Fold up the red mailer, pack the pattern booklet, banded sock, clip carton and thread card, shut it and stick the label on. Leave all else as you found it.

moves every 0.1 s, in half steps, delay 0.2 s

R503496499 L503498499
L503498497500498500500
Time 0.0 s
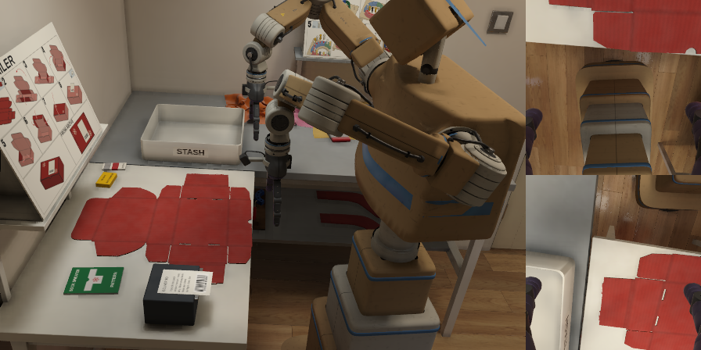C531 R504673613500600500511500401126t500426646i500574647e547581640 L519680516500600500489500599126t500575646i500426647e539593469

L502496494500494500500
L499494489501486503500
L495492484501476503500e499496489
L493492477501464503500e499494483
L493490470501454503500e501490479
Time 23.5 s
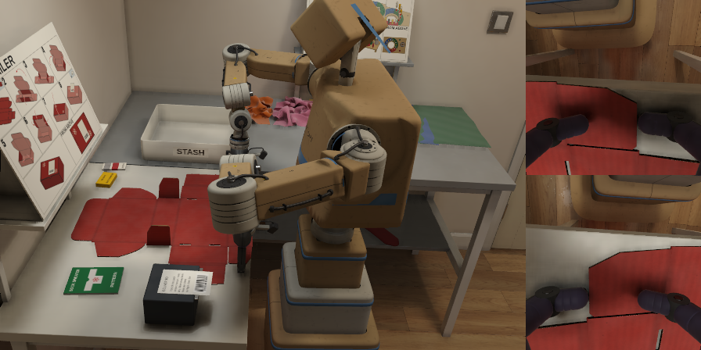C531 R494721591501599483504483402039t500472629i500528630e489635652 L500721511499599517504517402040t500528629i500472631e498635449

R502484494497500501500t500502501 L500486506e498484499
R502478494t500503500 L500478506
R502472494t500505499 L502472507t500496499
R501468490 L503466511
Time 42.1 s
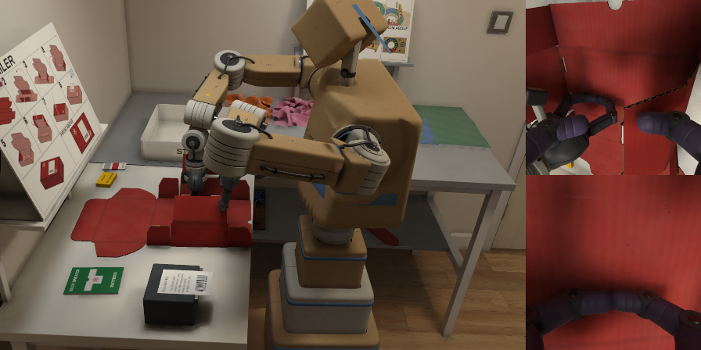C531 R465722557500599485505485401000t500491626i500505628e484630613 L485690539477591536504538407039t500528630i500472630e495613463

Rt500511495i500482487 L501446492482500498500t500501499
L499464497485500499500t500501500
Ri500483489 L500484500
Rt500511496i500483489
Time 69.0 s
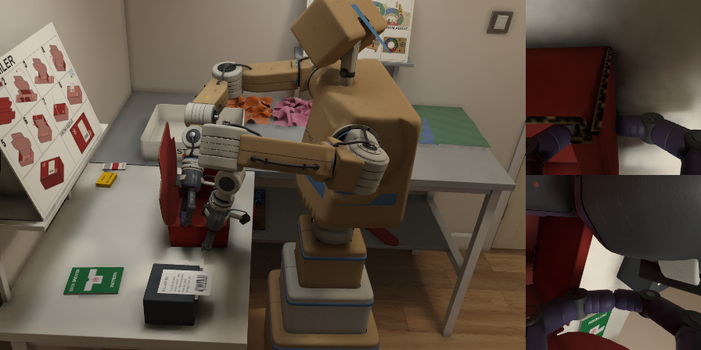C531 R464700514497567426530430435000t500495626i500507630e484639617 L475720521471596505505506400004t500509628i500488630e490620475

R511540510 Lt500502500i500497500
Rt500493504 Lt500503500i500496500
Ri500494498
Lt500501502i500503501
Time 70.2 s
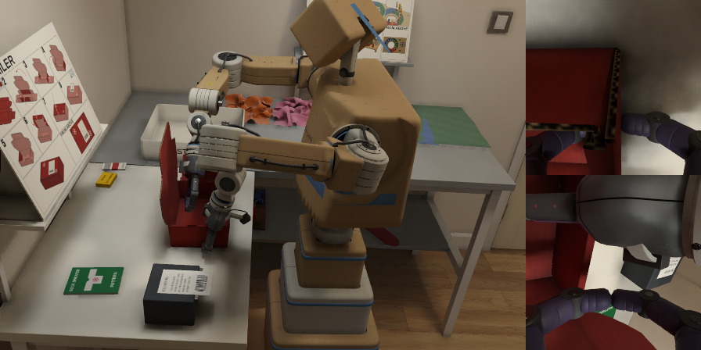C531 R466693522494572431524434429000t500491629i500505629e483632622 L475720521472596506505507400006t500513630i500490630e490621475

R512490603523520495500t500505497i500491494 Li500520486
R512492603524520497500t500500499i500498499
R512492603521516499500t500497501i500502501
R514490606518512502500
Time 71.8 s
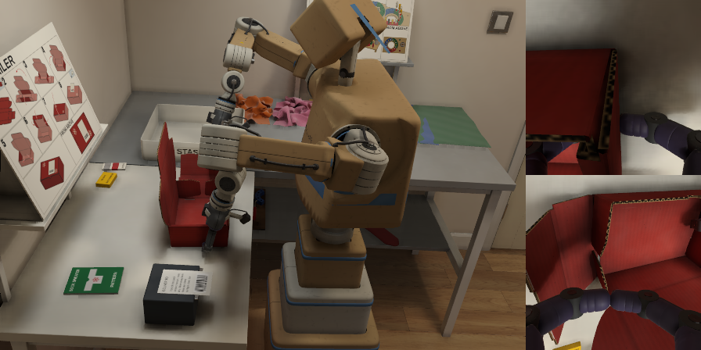C531 R472688583475589462505461408000t500489628i500505629e496616662 L475720522472596505505507400004t500511629i500491630e490621475

R503496497t500498501i500503502
Rt500500502i500503503
hold
Ri500501501
Rt500502501i500499501
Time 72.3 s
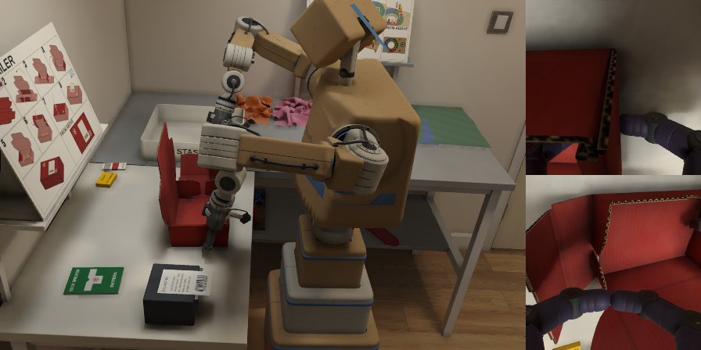C531 R472688583475589462505462408000t500489629i500506630e496616662 L475720522472596505505507400004t500511629i500491630e490621475

R500498513t500503500i500499500
R496502551t500500499i500498498
R491504585502498501500t500506495i500489492
R489506604t500511492i500482486e565516578
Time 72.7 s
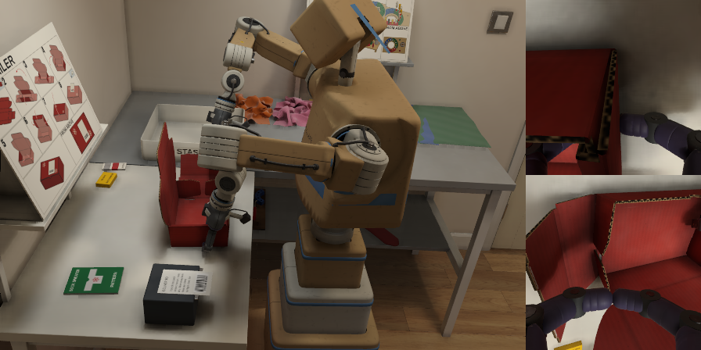C531 R472688587475589462505462408000t500492630i500506631e499617666 L475720521472596505505507400004t500511629i500491630e490621475

R490516594502498501500t500512493i500482487e560522566
R493542567t500507496i500489493e539534540
R496562537t500502499i500494497 L503498497
R498558512t500498500i500501500
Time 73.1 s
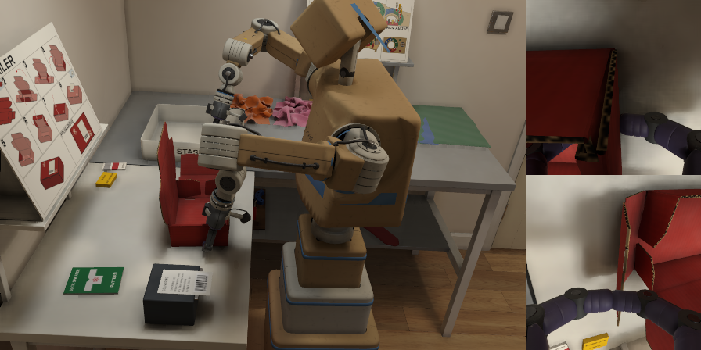C531 R470694606475589462506462408000t500493628i500504628e511623680 L476720522472596505505507400004t500511629i500491630e490621475

R503540491497500501500t500497501i500502501
R506514462489500501500
R507496441481500500500i500501500
R506492437473500499500t500499500i500503500
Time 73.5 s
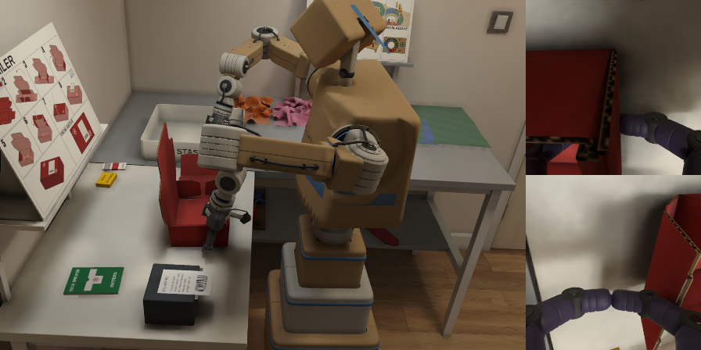C531 R469703606475588461506461408000t500490629i500506629e511627681 L475720522472596505505507400004t500511629i500491630e490621475

R506494437467500498500t500494501i500509501
R507496439467500498500t500493501i500510501
R507496441471500499500t500491501i500513501
R507496441479500499500i500511501e485516487
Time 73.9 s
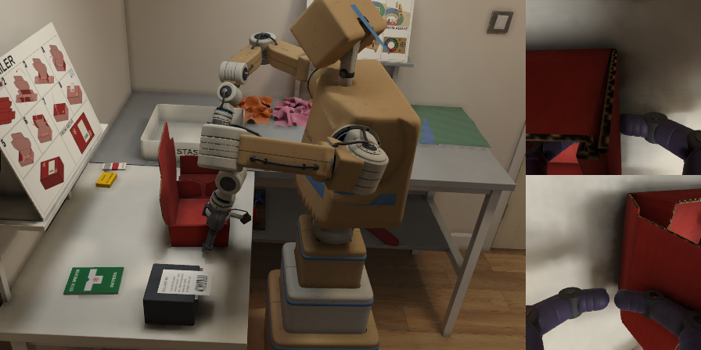C531 R470702591477578442505441419010t500485630i500512630e510634680 L476720522472596505505507400004t500511629i500491630e490621475

R507498446t500493500i500512500e474508477
R506502449499500502500t500495500i500510500
R506508456510500501500i500508500
R506510462525500502500t500499500i500505501
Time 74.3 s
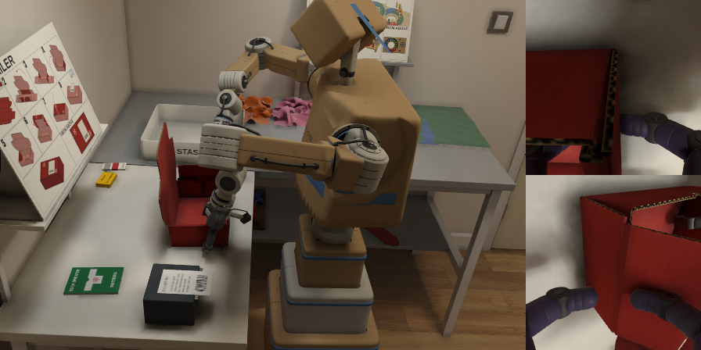C531 R471702581477572435505434425028t500478630i500523630e507636677 L476720522472596505505507400004t500511629i500491630e490621475

R504514468535500503500t500499500i500505502
R503520478539500502500
R501526490541500503500t500501500i500502502
R501526496540500505500t500505499i500495500
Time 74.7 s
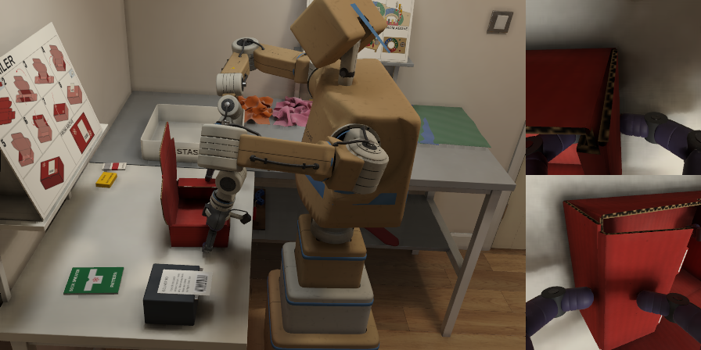C531 R472706574476584451506451413036t500475630i500528629e493632660 L476720521472596505505507400004t500511629i500491630e490621475

R503526499540500505500i500493499
R501526503537502504500e470476400
R501526504535502503500
R500526506531500502500t500503499
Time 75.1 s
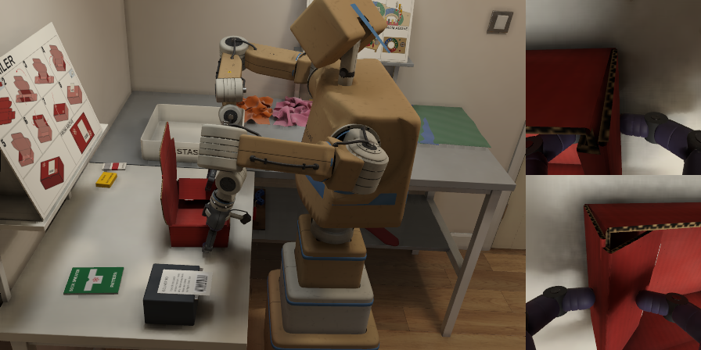C531 R472711574474593473507474404031t500477629i500525629e487628646 L476720521472596505505507400004t500511629i500491630e490621475

R501526509525500502500t500503499i500497499
R503526511t500503499i500496499
R503522511t500503499i500494499
R501514509502500501500t500503499i500493499
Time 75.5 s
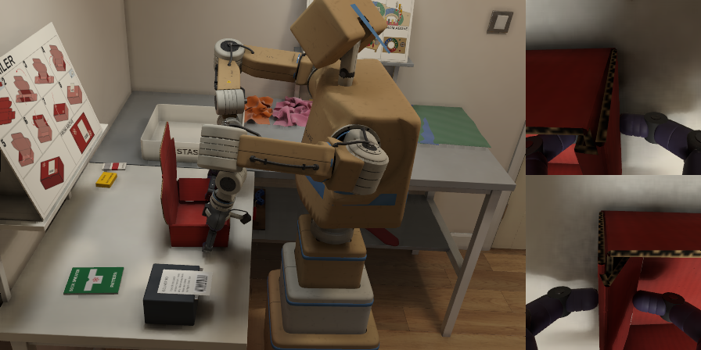C531 R471717575473596490507492401026t500481628i500523629e484626630 L476720521472596506505507400004t500511629i500491630e490621475

R500508506t500503499i500492498
Rt500504499i500491498
Rt500504499i500491498
Rt500504499
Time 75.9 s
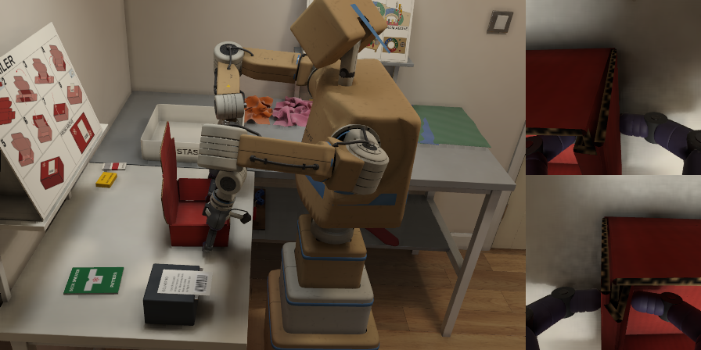C531 R471719576473596491507493401021t500484627i500521628e484628629 L476720522472596506505507400004t500511629i500490630e490621476

Rt500505499i500490497
Rt500506499i500489496
Rt500506498i500488495 Lt500489493i500516491
R502502501t500507498i500487495 Lt500496498i500506497
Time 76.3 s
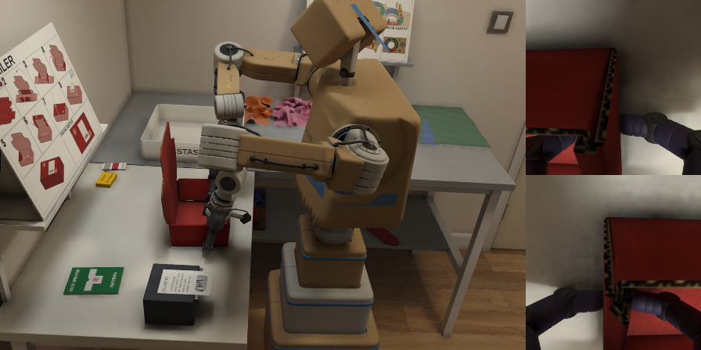C531 R471719576473596491507493401018t500485627i500520629e484628629 L476720522472596505505507400004t500511629i500491630e490621476

R502504501i500486494 Lt500501500i500499500
Rt500507498i500486494 L503494499t500503500i500497500
Rt500508497i500486493 L502486501t500506500i500495500
Rt500509497i500486493 L502456501t500512501i500489499
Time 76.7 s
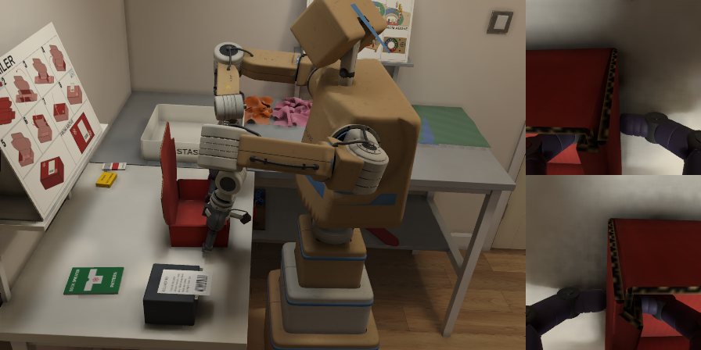C531 R471720577473596492507493400011t500488627i500516628e484628629 L476720521472596505505507400006t500512630i500489631e490621475

Ri500485492 L502426501501500498500t500509501i500490500
Rt500509496i500484491 L500408506503500497500t500504500i500493500
R503500499t500510496i500483491 L496406518508500496500
Rt500511495i500482489 L490426543517502493500e516462484
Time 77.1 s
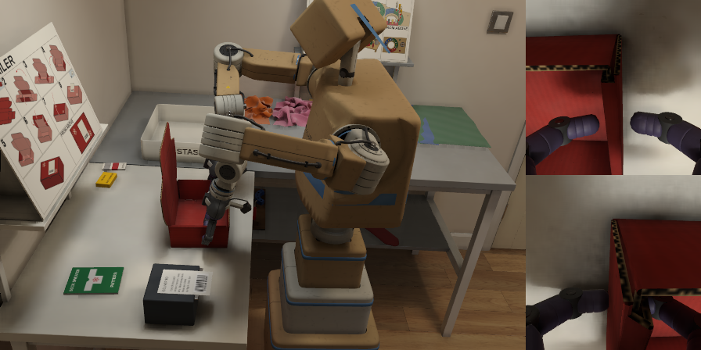C531 R471720577473596492507493400009t500490627i500515629e484628629 L475710522472596506505508400027t500523631i500480630e492615474

L482450568525502487500t500492500i500505500e506488489
Rt500510496i500483490 L478466581532502485500t500494500
Rt500510495i500482489 L477474583534504486500
Ri500481488 L476478585535506490500t500498500i500505500
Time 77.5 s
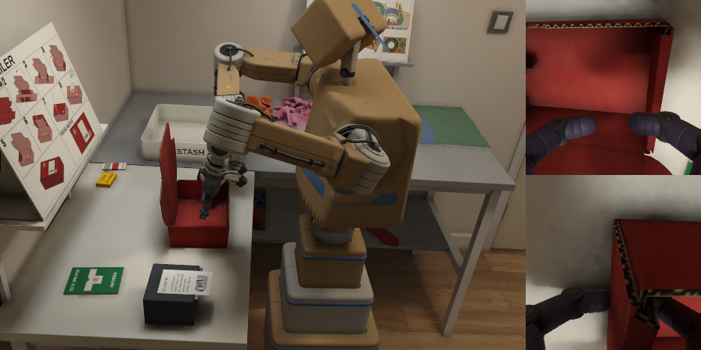C531 R471720577473596492507493400007t500491627i500514629e484628629 L472695535480595522506524403019t500517630i500481630e495607470

Rt500510495 L474480591534508492500i500505500
L478486592532512500500t500498500i500505500
L479490594532516506500t500497500i500505500e487538521
L481494595532516511500t500496500i500505500e487542525
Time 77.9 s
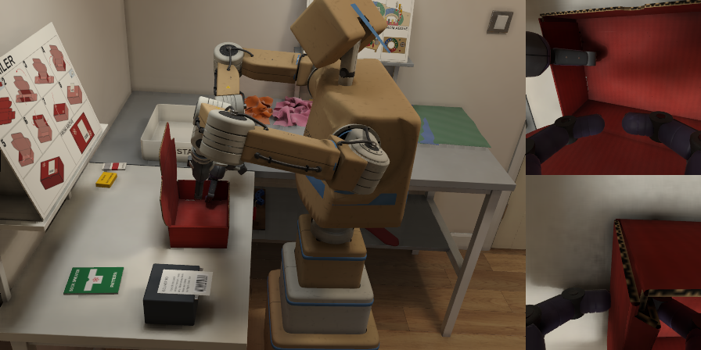C531 R471720577473596492507494400006t500491627i500514629e484628629 L468692551487590542503543410013t500515630i500486630e493612471

L481496595532518513500t500496500i500505500e488544530
L481498591529518514500t500496500i500505500e489546532
L483502585527516513500t500496500i500505500e491552535
L488512568522512509500t500496500e494550532
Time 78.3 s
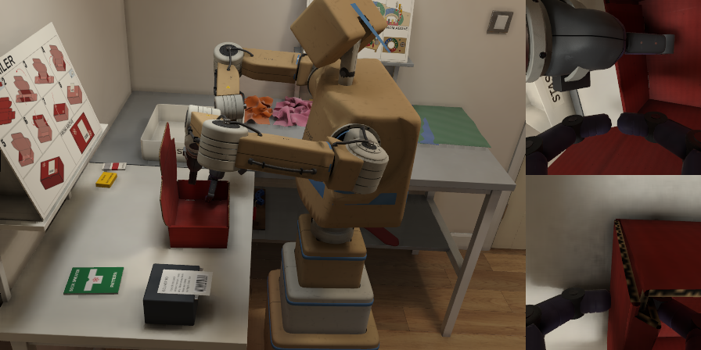C531 R471720577473596492507494400006t500491627i500514629e484628629 L462691574488576564487562423002t500510630i500492630e490622479

L493524540515508507500t500496500e500540519
L499528516t500499498i500503498
L501530503t500498498i500505498
Rt500508497i500482489 L503528499
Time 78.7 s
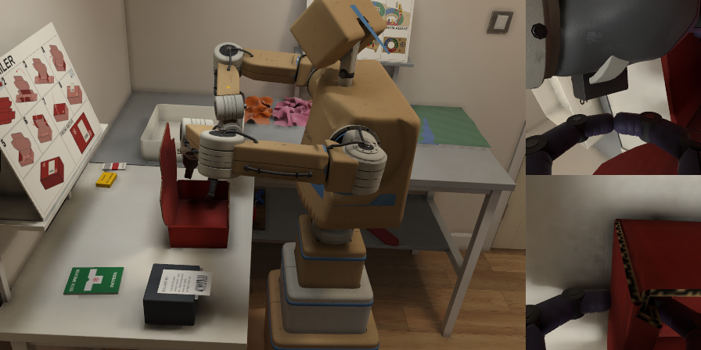C531 R471720577473596492507493400006t500491627i500514629e484629629 L460694584490569572479569431000t500507631i500494631e489629484

Rt500510495i500481487 L503522497i500504498
L504520493
Ri500481487 L506524489
Rt500509496 L506528489t500501500i500504498
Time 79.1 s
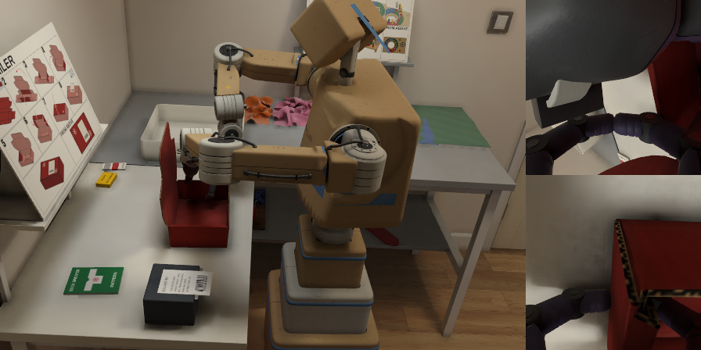C531 R471720577473596492507494400004t500492627i500513629e484628629 L460699584489568573479570431000t500506629i500494631e489633484

L506534489
L506538489
L506540487t500505501i500506498
L508538490i500506498
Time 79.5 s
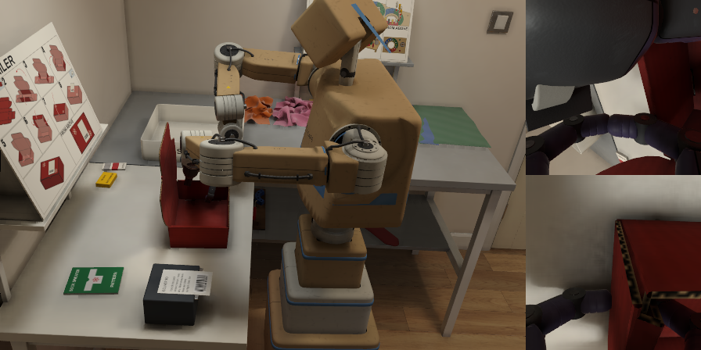C531 R471720577473596492507494400004t500492627i500513629e484629629 L460700583488568572478569431000t500503628i500491631e489634484

hold
Lt500507502i500506499
hold
Rt500506497i500485489 Lt500508502i500506499
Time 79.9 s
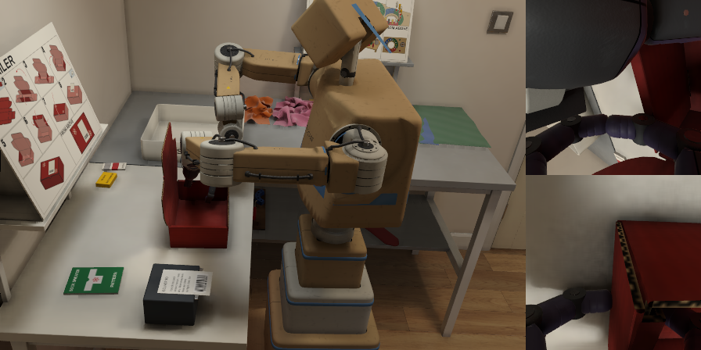C531 R471721577473596492507494400004t500492627i500513630e484629629 L460701583488569572478568431000t500501627i500490630e489634484

Rt500502499i500494497
Rt500499500i500501500 Li500505499
Rt500497500i500503500
Rt500495501i500505500 Lt500509502i500505500
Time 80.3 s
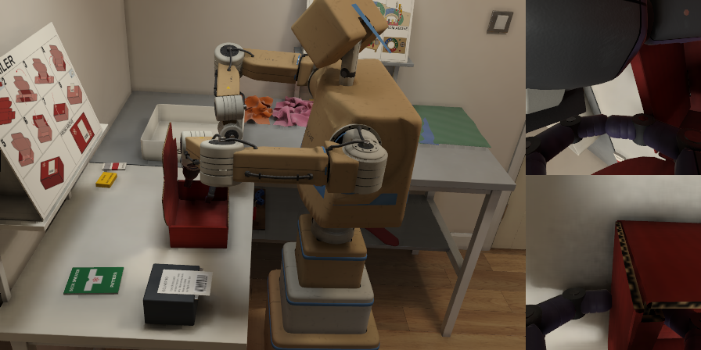C531 R471720577473596492507493400006t500491627i500513630e484629629 L460701583488569572478568431000t500501626i500489629e489634484

Rt500488502i500509500 Li500505500
Rt500489503i500506501
Rt500493502 Lt500510503i500504500
hold
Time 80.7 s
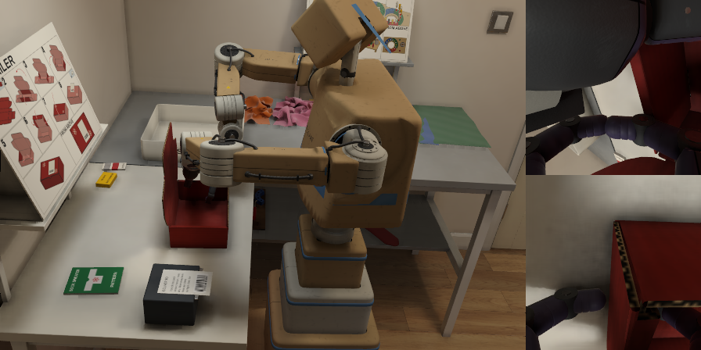C531 R471720577473596491507493401023t500481629i500521630e484629629 L460701583488569572478569431000t500501625i500489629e489634484

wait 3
L507530492i500503501
R500494500 L508516496t500511504
R501488498 L506498500
R503472499 L509464490501496496500t500512504i500500501
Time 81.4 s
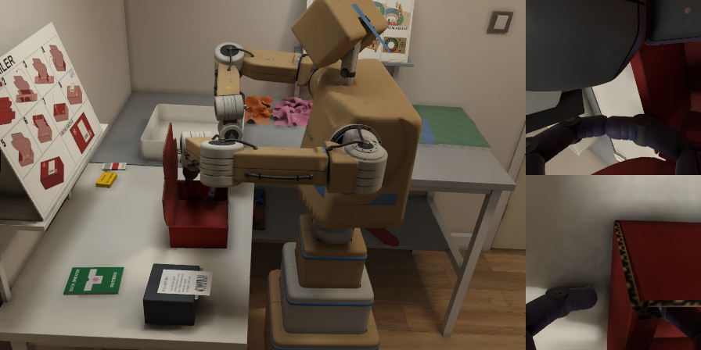C531 R471720577473596491507493401026t500479630i500521631e484629629 L460701583488569572478569431000t500501625i500489629e489634484

R504456499 L513438473497492497500t500514504i500493501e501454473
R504446499 L519440443491488497500t500510502i500490501e504442455
R504446501498500499500e508450507 L526468416483484494500t500505501i500492501e508448444
R503448505496500499500e510444514 L527486404481480494500i500497501e514460444
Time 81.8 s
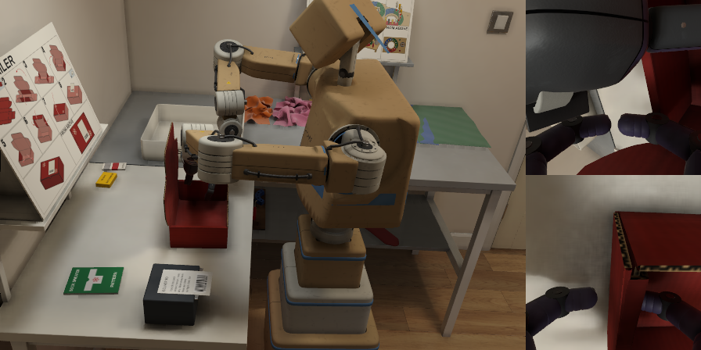C531 R471715577473596491507493401026t500479630i500521631e484625630 L461695581488570570481568429008t500514629i500489630e489629482

R502448507496500499500 L527492399479478493500t500499500e515460448
R501446511494500498500 L527490399477480492500t500498500i500501500
R502450513494500498500t500494500i500505500 L526490401477482492500t500506500i500493499
R503450518495500496500t500493501i500506500 L527488399475486492500t500512502i500488500
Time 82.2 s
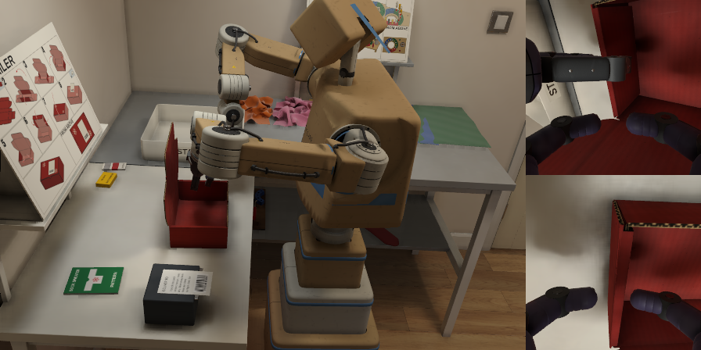C531 R471703578473596489507490401026t500479630i500521631e487613635 L466690559481580557496557418019t500518629i500482631e493617467

R505452523496500494500 L527484399475490494500i500489500
R506456527496502492500t500497500 L524480401475496494500t500506501i500494500e529454463
R509458530497502491500 L524476403474500496500
R508460532497500489500 L524474403474504496500t500500499
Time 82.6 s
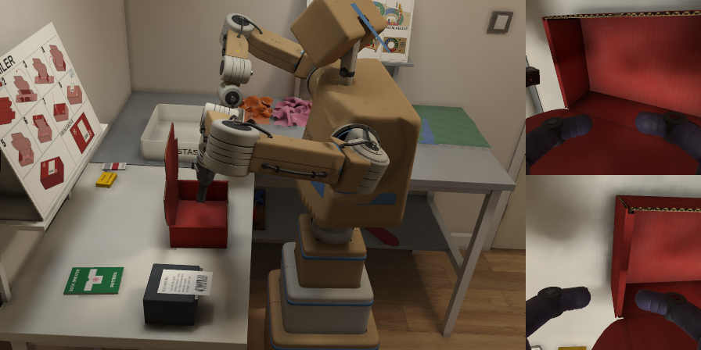C531 R472693582476596485507486401038t500472631i500527631e491607644 L471688538480589541505543410040t500529631i500472631e498609457

R508462532497500489500 L524476407475504494500t500499499
R508466528499500491500 L520478414477502494500
R507472523500500494500 L517482430480502496500
R506478519500500494500 L514484446484502497500
